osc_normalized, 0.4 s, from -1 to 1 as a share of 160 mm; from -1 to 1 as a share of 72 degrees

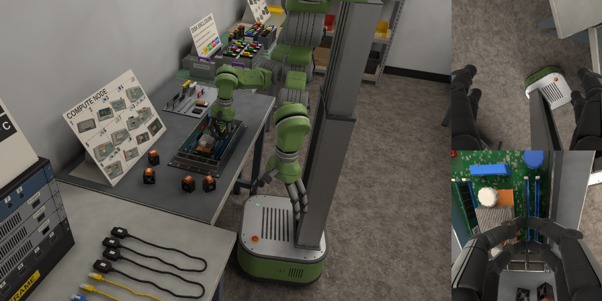R 338 166 82, 7 -2 -100, -98 21 -7, 0, tips 19 -8 146, 18 7 146, -18 7 146, -18 -8 146. L 114 608 179, 0 0 -100, 81 -58 0, 126, tips 18 74 147, 18 -74 147, -18 -74 147, -18 74 147. Base. Camera 197 1362 863, 8 -81 -58, -99 -13 4

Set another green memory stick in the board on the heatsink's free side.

[-0.001, -0.001, -0.087, 0.000, 0.000, 0.000, 1.00, 0.000, 0.000, 0.000, 0.000, 0.000, 0.000, 0.000, 0.000, 0.000, 0.000, 0.000, 0.000, 0.000, 0.000, 0.000, 0.000, 0.000, 0.000, -1.00, 0.000, 0.000, 0.000, 0.000, 0.000, 0.000, 0.000, 0.000, 0.000, 0.000, 0.000, 0.000, 0.000, 0.000, 0.000]
